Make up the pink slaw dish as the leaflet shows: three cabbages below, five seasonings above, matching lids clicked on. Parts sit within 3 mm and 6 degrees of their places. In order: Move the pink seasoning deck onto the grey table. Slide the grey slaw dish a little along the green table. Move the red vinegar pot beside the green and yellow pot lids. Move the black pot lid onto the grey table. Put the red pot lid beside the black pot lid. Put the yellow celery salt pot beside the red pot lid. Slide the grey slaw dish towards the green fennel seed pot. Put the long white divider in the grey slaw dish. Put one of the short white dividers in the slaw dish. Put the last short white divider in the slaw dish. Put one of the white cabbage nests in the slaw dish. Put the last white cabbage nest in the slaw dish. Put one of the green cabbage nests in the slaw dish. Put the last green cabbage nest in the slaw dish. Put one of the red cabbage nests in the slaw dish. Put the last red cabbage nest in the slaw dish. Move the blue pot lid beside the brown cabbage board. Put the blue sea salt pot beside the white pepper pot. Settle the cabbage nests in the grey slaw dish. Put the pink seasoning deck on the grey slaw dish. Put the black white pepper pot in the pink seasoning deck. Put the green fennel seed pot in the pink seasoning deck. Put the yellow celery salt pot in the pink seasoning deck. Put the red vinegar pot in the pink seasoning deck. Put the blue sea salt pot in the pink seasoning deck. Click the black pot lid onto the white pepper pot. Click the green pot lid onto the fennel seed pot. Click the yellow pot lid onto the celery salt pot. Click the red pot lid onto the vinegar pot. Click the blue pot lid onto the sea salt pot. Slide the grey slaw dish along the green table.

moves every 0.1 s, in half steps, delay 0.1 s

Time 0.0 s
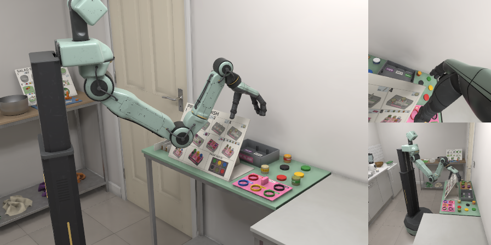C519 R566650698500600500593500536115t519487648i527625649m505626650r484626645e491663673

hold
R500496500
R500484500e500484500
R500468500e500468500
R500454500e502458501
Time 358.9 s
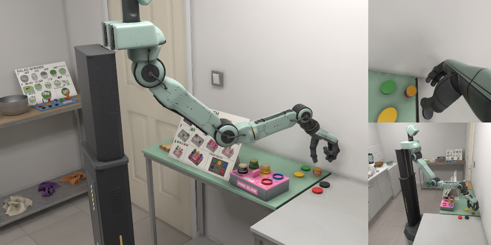C519 R648699677500600500598500520046t519524649i531589650m509589650r487548579e536653649

R492544536
R494546527
R497540515
R498534506
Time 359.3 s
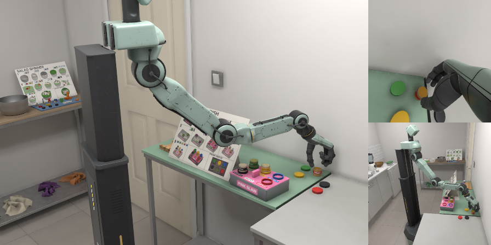C519 R647708684500600500598500521043t520525649i531587650m508587650r487548579e535654651

R499528502
R499516502
hold
R500500500
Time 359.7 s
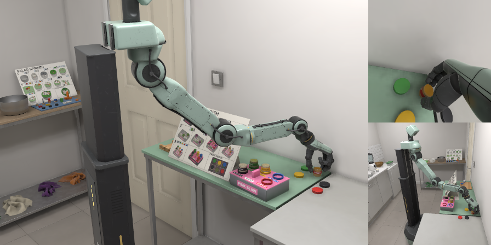C519 R647715685500600500598500521043t520525649i531587650m508587650r487548579e535654652

hold
Rt500502500i500497500m500497500
Rt500505500i500493500m500494500
Rm500494500
Rt500505500i500495500m500495500
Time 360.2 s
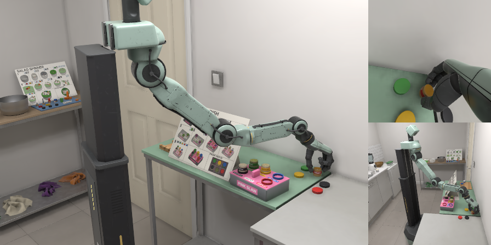C519 R647715685501600500598499521039t520527649i531584650m508584650r487548579e535654652

Rt500501500m500499500
Rt500504499i499497499m500498499
Rt500508498i499496498m499496498r500500497
Ri499496499r500500496
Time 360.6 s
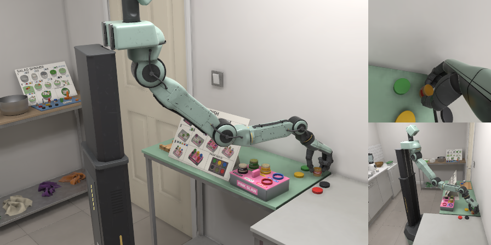C519 R647715685501600500598499521032t520529649i531580650m508581650r487548579e535654652

R500496500t500508498i500495499m500495498
R498476499m500496499r500500497
R493458493r500500497
R477452477i499496499r500500497
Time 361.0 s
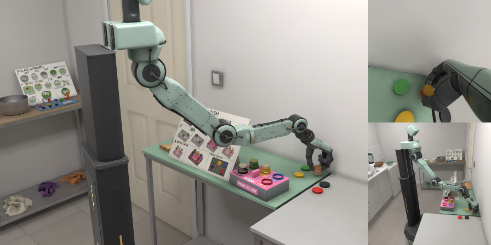C519 R647711684501600500598499521031t519530648i531579650m508580650r487548575e534654652

R459456460499502502500r500501497
R444464447r500501497
R435474436500502500500
R428480431r500501497
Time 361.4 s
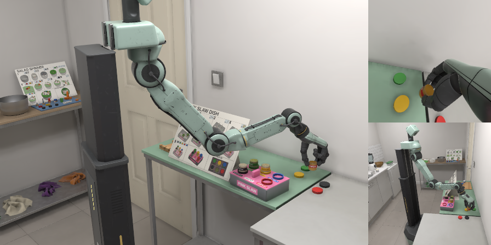C519 R636702675501600500598499520031t519530648i531579650m508580650r487549571e527662647

R424482434501502503500
R421482439
R419482442498502503500r500502499
R416482445498502503500
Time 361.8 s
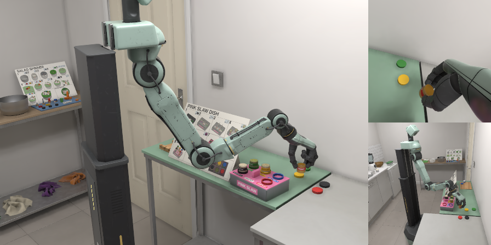C519 R619698661502600501598498518031t519530648i531579650m508580650r487550568e512672640

R412482447
R411480453501502503500
R409480459501504503500
R408484461
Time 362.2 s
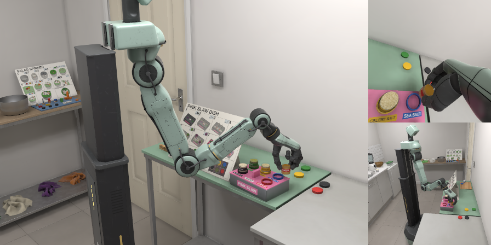C519 R599693650502600501599498516031t519530648i531579650m508580650r487552568e497679636

R408490464498502503500
R428502470
R458520481
R481524489
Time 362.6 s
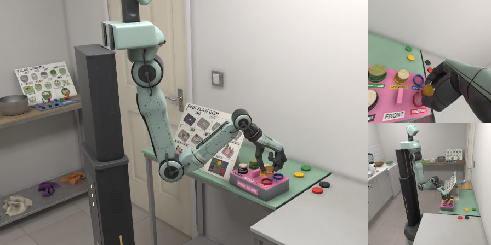C519 R582692643502600500599498515031t519530648i531579650m508580650r487552568e482683634

R495514497
hold
hold
hold
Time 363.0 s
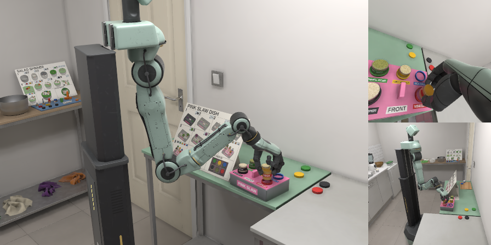C519 R580695642500600500599500515031t519530648i531579650m508580650r487552568e478683633

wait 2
R500510500
R500520500
R500522500502502501500
R500518500
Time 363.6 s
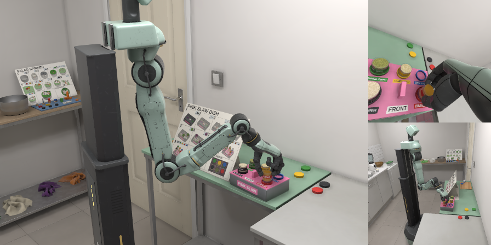C519 R580697642500600500599500515031t519530648i531579650m508580650r487552568e477684633

R500510500500500500500
hold
hold
R500502500t500506499i500497499m500497499
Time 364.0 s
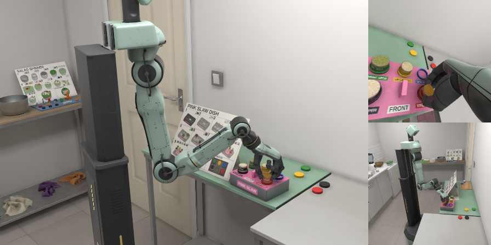C519 R580699642500600500599500514031t519530648i531579650m508580650r487552568e476684633

Rt500502500i500499500m500499500
Rt500499500i500501500m500501500
hold
Rt500499500i500501500m500501500
Ri500501500m500501500
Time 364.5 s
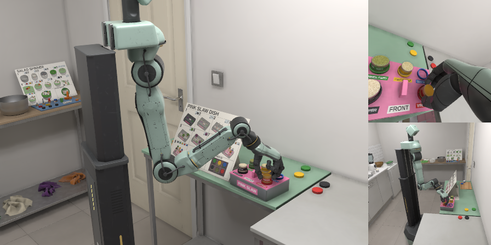C519 R580700642500600500599500514034t519528648i531581650m508582650r487552568e476684633

Rt500497500i500503500m500503500
R500496500t500494500i500508500m500507500r500499503
R499476502t500495500r500499506
R499458509500498500500t500498500r500499506
R501456542501488506500r500499506
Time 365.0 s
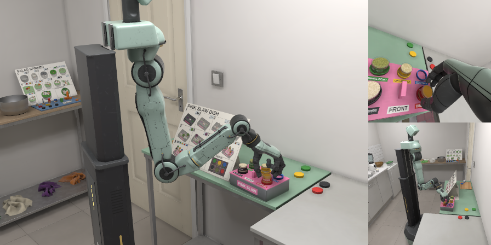C519 R580696643500600500599500514046t519523648i531588650m508588650r487551572e477684633

R503464577503476514500r500498505
R504480597503470517500r500498505
R505490603503468517500
R504494604503468517500
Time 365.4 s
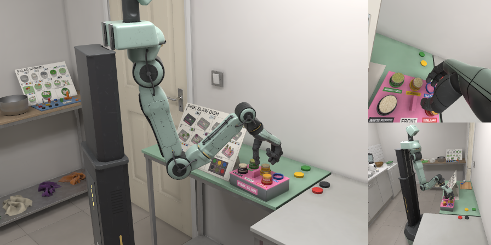C519 R581690660491600501594508532047t519523648i531589650m508589650r487548578e488681636

R504494604501468516500r500500501
R505494605501468516500
R507496607501468516500
R510496606503468514500
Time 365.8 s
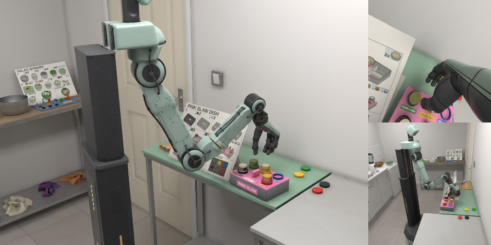C519 R581688683479598497582519554047t519523648i531589650m508589650r487548580e502677644

R507496607503468514500
R498494605502470511500
R489494604502472508500
R469494598504478505500
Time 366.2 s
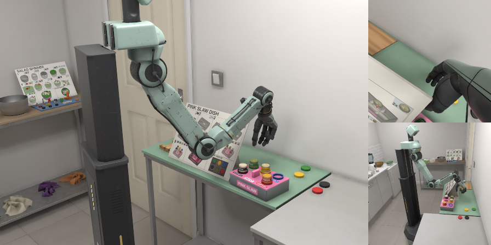C519 R582687707470595491564527572047t519523648i531589650m508589650r487548580e514669655

R452492591503482502500
R440494585504486501500
R433494580506492499500
R431496579504496498500
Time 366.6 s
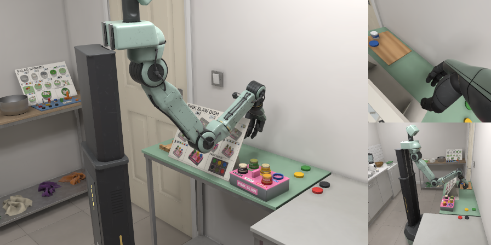C519 R571686727470595489554526580047t519523648i531589650m508589650r487548580e514666664

R430498578502498497500
R432502577503500495500
R437504581503502495500
R440504585503504495500
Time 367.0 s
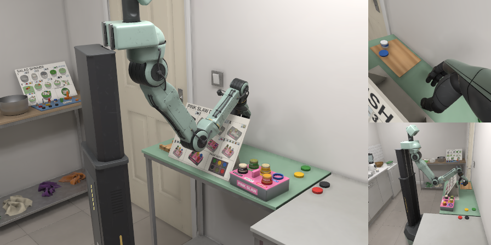C519 R556686745473596490553523581047t519523648i531589650m508589650r487548580e506668671

R443506587505508493500
R446508589503510492500
R449508589503512492500
R451508590502514489500
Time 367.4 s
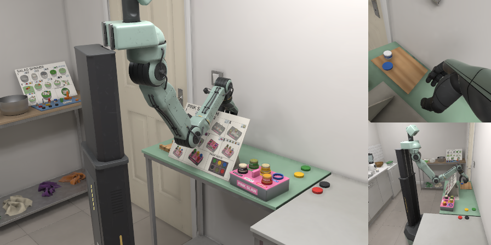C519 R544687765478597493559519578047t519523648i531589650m508589650r487548580e499667679

R452508591501516488500
R451506593501518488500
R451508593501520488500
R448508590501522488500
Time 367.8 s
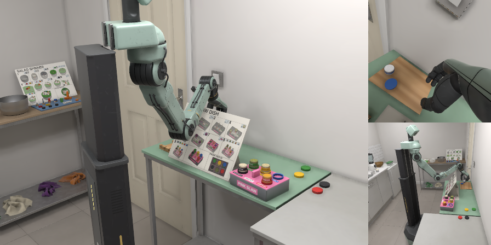C519 R533689786485599495570515570047t519523648i531589650m508589650r487548580e492662690

R443508587502522487500
R437516578503520485500
R436524565506518485500
R447526546506514487500
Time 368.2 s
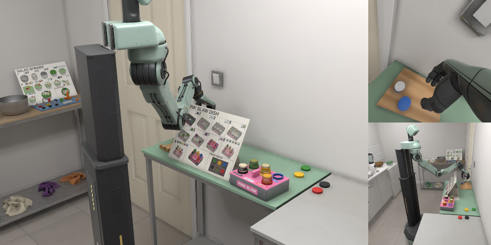C519 R521692804494600497582507557047t519523648i531589650m508589650r487548580e483655703

R463524526505508489500
R483514510
R496504502501502498500
hold
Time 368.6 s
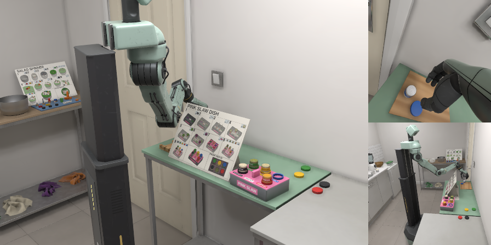C519 R514696810500600500585500553047t519523648i531589650m508589650r487548580e477653706

hold
hold
hold
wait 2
R496512509t500501500i500498500m500498500
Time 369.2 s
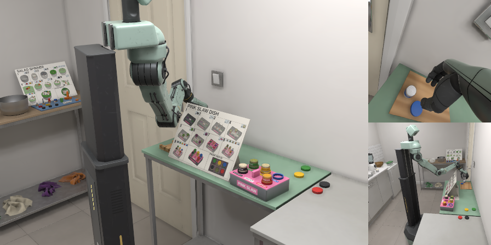C519 R514696810500600500585500553047t519523648i531589650m508589650r487548580e477653706

R488526521t501504500r500500499
R481538528t500501500r499500500
R481544528r499500500
R487544523t500499500r500500501
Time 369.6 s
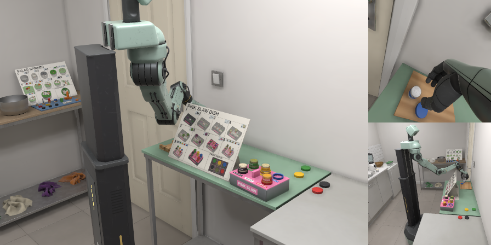C519 R512702814500600500585500553042t520526648i531587650m508587650r486548579e476650709

R494538513r501500500
R497534505
R499528502
R500514500
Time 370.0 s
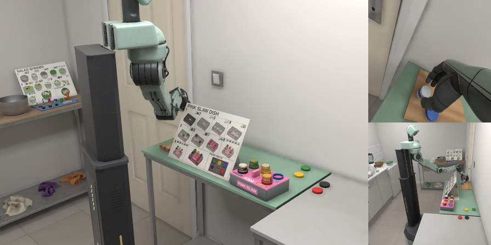C519 R510711817500600500585500553043t519525648i531587650m508587650r487548580e475646713

R500504500
hold
hold
Rt500501500i500498500m500498500
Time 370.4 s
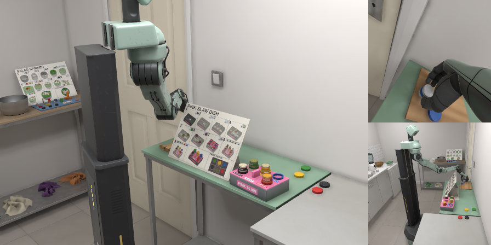C519 R510713817500600500585500553043t519525648i531587650m508587650r487548580e475646713

Rt500505500i500495500m500495500
Ri500495500m500495500
Rt500504500i500495500m500495500
Rt500504500i500496500m500496500
Rt500499500i500499500m500499500
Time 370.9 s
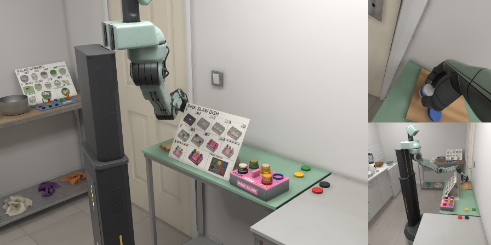C519 R510713817500600500585500553034t520529649i531582650m508582650r487548580e475646713

Rt500504499i499498499m500498499r500500499
Rt501507498i499497499m500497498r500500496
R500496500
R502476497t500507499i500496499m500497499r500500496
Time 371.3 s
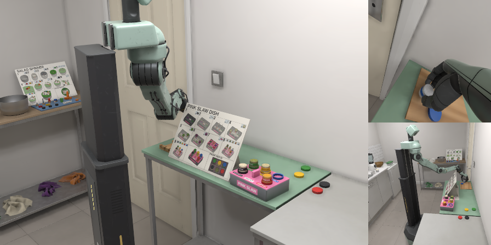C519 R510713817500600500585500553032t520530648i531581650m508580649r487548577e475646713

R506452492500502500500r500500497
R518428481500506500500r500500497
R530416467499508502500r500500497
R540420452499508502500r500501497
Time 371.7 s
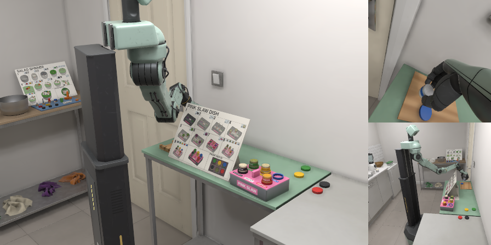C519 R512700814500600501587500550031t519530648i531580650m508580650r487548573e475648711

R551430440497508501500
R558444433497506501500r500501497
R562454426
R564464420
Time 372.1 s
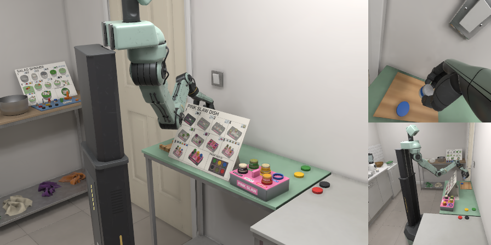C519 R523686801499600501589500546031t519530648i531580650m508580650r487550570e480654704

R565470419r499502498
R567476420
R565480419496498502500
R566482417
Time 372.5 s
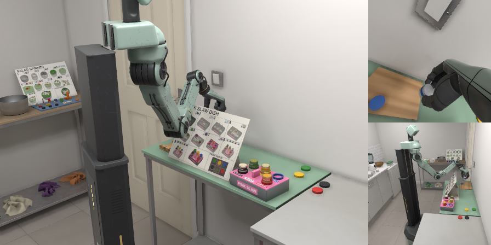C519 R537679783499600500589501546031t519530648i531580650m508580650r486552567e486661695

R566482417499498502500
R566484417
R566484417
R566486417
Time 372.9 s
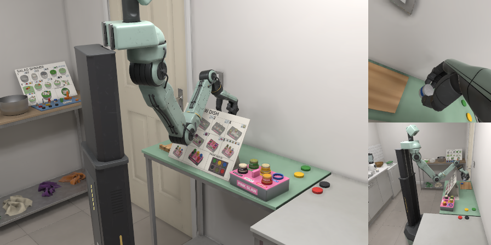C519 R552675764498600500588502547031t519530648i531580650m508580650r486552567e493666685

R565488419t502507498
R565492419499498502500
R566492417
R566494417
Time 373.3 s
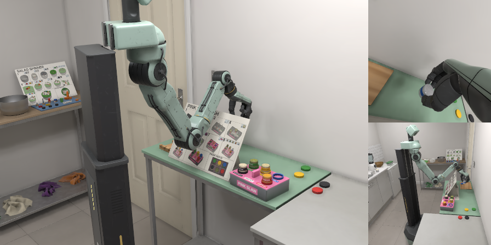C519 R566673745497600500588502548031t520530648i531580650m508580650r486552567e499668676

R564496418
R564500418
R563502415
R560504413498502499500
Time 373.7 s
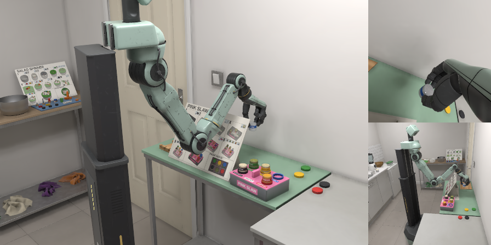C519 R581673727497600500588503548031t520530648i531580650m508580650r486552567e506669668

R554508411
R546514408
R538518405501504498500
R528524403t500507499
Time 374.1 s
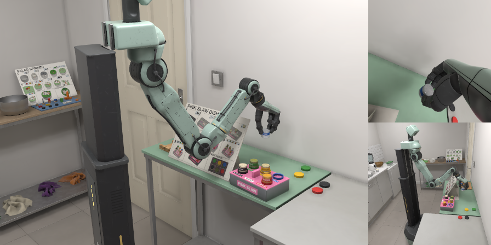C519 R592675706498600500588502547031t520530648i531580650m508580650r486552567e510670658

R519528401498504499500
R510532400498506499500
R505534401498506499500
R502536402499504497500
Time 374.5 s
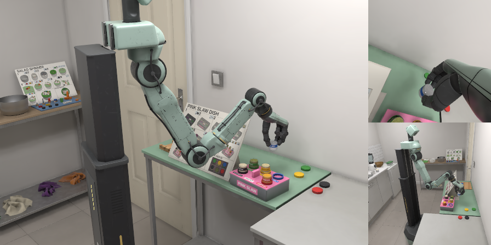C519 R595682684498600500590502544031t520530648i531580650m508580650r486552567e506674647

R501540403499504497500
R498542404500506500500
R496540410500506500500
R494532431498504499500
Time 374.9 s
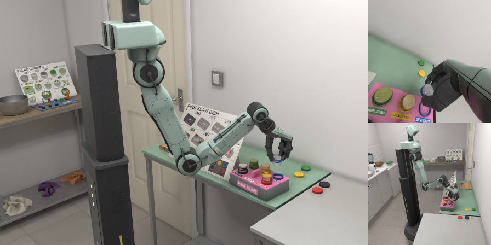C519 R595691662499600501591500541031t520530648i531580650m508580650r486552567e498678638

R496522453498504499500
R499512477
hold
R499500502
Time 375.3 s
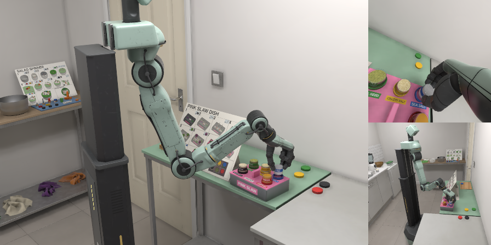C519 R594695653500600501592500539031t520530648i531580650m508580650r486552567e494680634

hold
hold
hold
hold
R500510500500498500500
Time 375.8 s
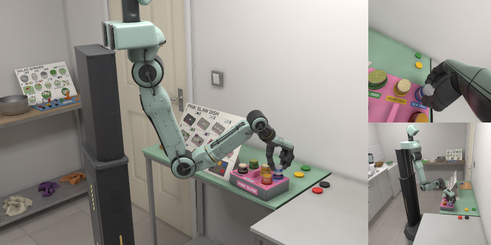C519 R594695653500600500592500539031t520530648i531580650m508580650r486552567e494680634

R500520500
R500522500
R500518500
hold
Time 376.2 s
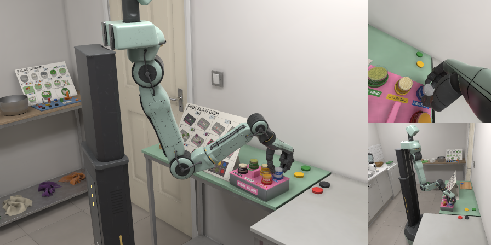C519 R594699653500600500592500540031t520530648i531580650m508580650r486552567e492680634

R500502500
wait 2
R500500500t500505499i499497499m500498499
Rt500502500i500499500m500499500
Rt500499500i500501500m500501500
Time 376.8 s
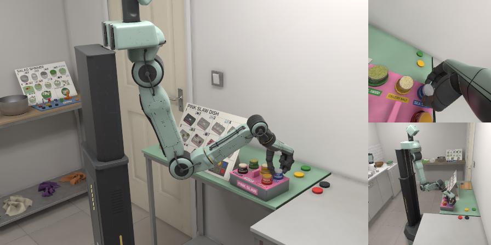C519 R594700653500600500592500540031t520530648i531580650m508580650r486552567e492681634

R500500500
Rt500499500i500501500m500501500
Rt500499500i500501500m500501500
Rt500497500i500503500m500503500
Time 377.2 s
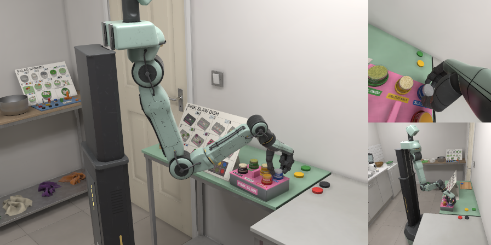C519 R594700653500600500592500540035t519528648i531582650m508582650r486552567e491681634

R500496500t500495500i500506500m500506500r500499503
R500478500m500506500r500499506
R503458499t500498500i500504500r500499506
R526446498500502500500r500499507
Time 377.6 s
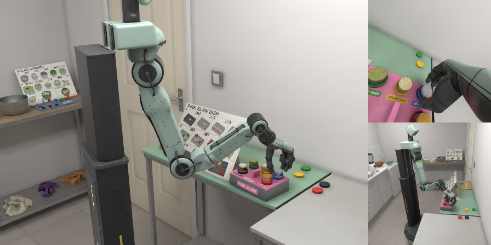C519 R594696653500600500592500540045t519524648i531587650m508588650r486551571e492680634

R552450499499506502500r500499506
R576482499501508503500r501498505
R592516497500510500500
R598528495501510498500
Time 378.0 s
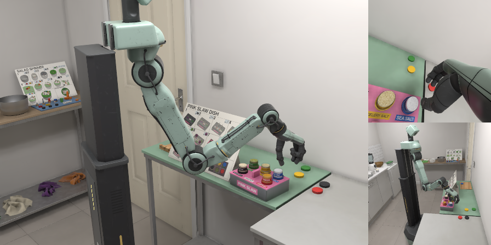C519 R610691652499600500594501534046t519524648i531589650m508589650r487548579e509674635

R597528496501510498500r500500501
R597528496499512497500
R597528496499510497500
R594528497499510497500
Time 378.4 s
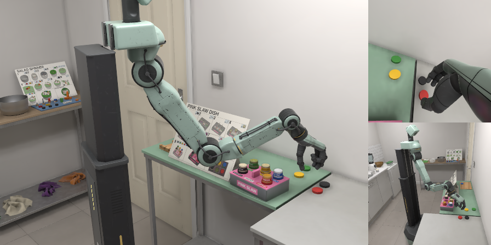C519 R629696652498600500596501528046t519524648i531589650m508589650r487548580e520668635

R587526497499510497500
R570520497499508494500
R550514498499506494500
R526510498
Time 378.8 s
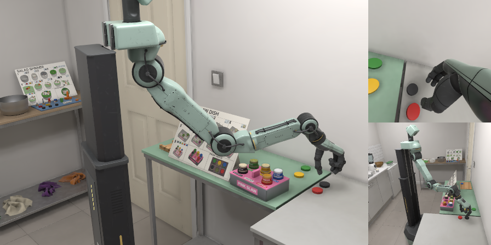C519 R648701651499600500598501521046t519524648i531589650m508589650r487548580e535656636

R508504498
hold
hold
hold
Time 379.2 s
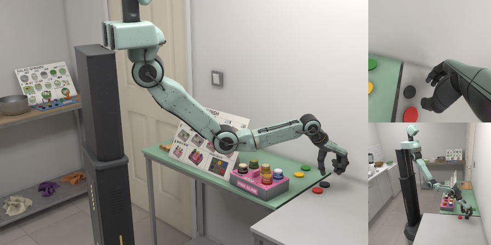C519 R649702650500600500598500521046t519524648i531589650m508589650r487548580e536656636

hold
hold
R497512512t500498500i500502500m500502500
R496528524
R493542532
